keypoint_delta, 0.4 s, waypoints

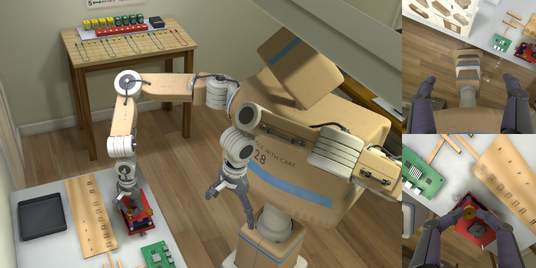R -195 1159 990, 0 100 -1, -90 0 44, 20, tips 0 -17 146, 0 19 146. L 120 862 752, 0 100 0, -75 0 67, 126, tips 0 75 146, 0 -74 147. Base. Camera 2095, 3 62 78, 100 -5 0

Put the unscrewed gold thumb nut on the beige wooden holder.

R490490560480500499520500501t500511496i500485494 L500500501500499500500499500
